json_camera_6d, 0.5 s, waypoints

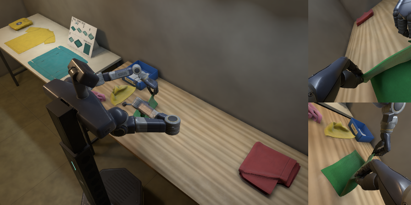R -85 75 1922, 9 72 69, 13 -69 71, 0, tips 17 46 123, 25 59 128, 6 43 123, -13 47 122, -28 49 110. L -8 -64 2061, 9 72 68, -93 -18 32, 0, tips 14 -41 125, 20 -52 126, 4 -53 125, -12 -47 122, -28 -49 109. Base. Camera 2305, -6 -72 -69
{"right": {"position": [-0.085, 0.075, 1.922], "rotation": [-0.988, -0.025, 0.154, 0.128, -0.694, 0.709], "gripper": 0.000, "thumb": [0.017, 0.046, 0.123], "index": [0.025, 0.059, 0.128], "middle": [0.006, 0.043, 0.123], "ring": [-0.013, 0.047, 0.122], "little": [-0.028, 0.049, 0.110]}, "left": {"position": [-0.008, -0.064, 2.061], "rotation": [-0.354, 0.667, -0.656, -0.931, -0.181, 0.318], "gripper": 0.000, "thumb": [0.014, -0.041, 0.125], "index": [0.020, -0.052, 0.126], "middle": [0.004, -0.053, 0.125], "ring": [-0.012, -0.047, 0.122], "little": [-0.028, -0.049, 0.109]}, "base": [0.000, 0.000, 0.000]}

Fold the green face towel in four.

{"right": {"position": [-0.128, 0.083, 1.959], "rotation": [-0.964, 0.076, 0.254, 0.138, -0.672, 0.728], "gripper": 0.000, "thumb": [0.020, 0.072, 0.108], "index": [0.019, 0.033, 0.117], "middle": [0.005, 0.039, 0.121], "ring": [-0.013, 0.047, 0.122], "little": [-0.028, 0.050, 0.110]}, "left": {"position": [-0.046, -0.056, 2.097], "rotation": [-0.353, 0.668, -0.655, -0.908, -0.077, 0.411], "gripper": 0.001, "thumb": [0.019, -0.075, 0.108], "index": [0.019, -0.033, 0.117], "middle": [0.005, -0.042, 0.120], "ring": [-0.012, -0.047, 0.122], "little": [-0.027, -0.049, 0.109]}, "base": [0.000, 0.000, 0.000]}
